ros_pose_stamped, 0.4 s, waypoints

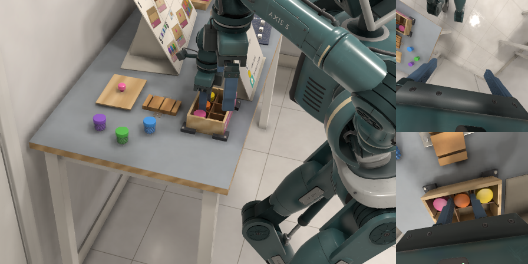R 341 -240 49, 1 0 -100, -31 -95 0, 38. L 352 223 440, 0 0 -100, 0 100 0, 110. Base. Camera 470 1058 1024, -7 -77 -64, -100 4 5
right_pose: {position: {x: 0.3412, y: -0.2398, z: 0.0492}, orientation: {x: -0.987, y: 0.159, z: -0.005, w: 0.001}}
right_gripper: {position: 0.0382}
left_pose: {position: {x: 0.3522, y: 0.2233, z: 0.4401}, orientation: {x: -0.001, y: 1.000, z: 0.000, w: 0.000}}
left_gripper: {position: 0.1100}
base: {forward: 0.0000, left: 0.0000, turn_left: 0.000}

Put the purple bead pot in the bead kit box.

right_pose: {position: {x: 0.3628, y: -0.2394, z: 0.0839}, orientation: {x: -0.984, y: 0.178, z: -0.004, w: 0.002}}
left_pose: {position: {x: 0.3520, y: 0.2233, z: 0.4403}, orientation: {x: -0.001, y: 1.000, z: 0.000, w: 0.000}}
base: {forward: -0.0001, left: -0.0001, turn_left: 0.000}
